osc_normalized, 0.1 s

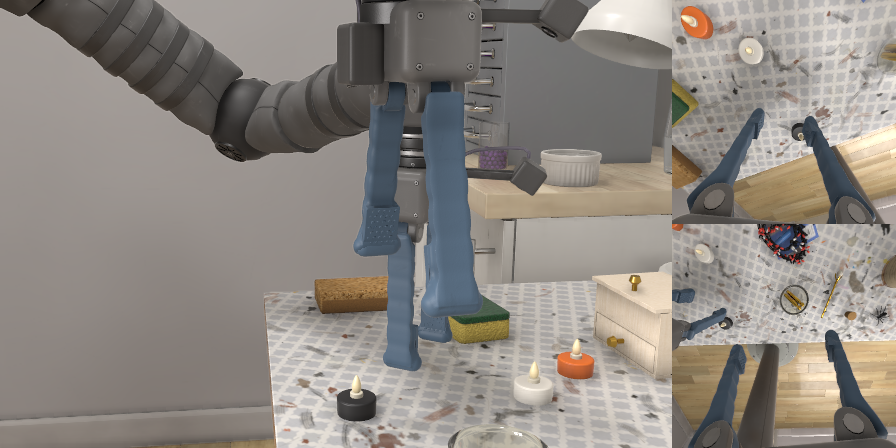R 492 -1 190, 0 0 -100, 40 -92 0, 124. L 492 191 67, 0 0 -100, -34 -94 0, 62. Camera 517 -479 321, -15 97 -21, 99 15 0

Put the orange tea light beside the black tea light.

[0.000, 0.000, 0.000, 0.000, 0.000, 0.000, -1.00, 0.122, 0.076, 0.001, -0.001, 0.003, 0.103, 0.00]
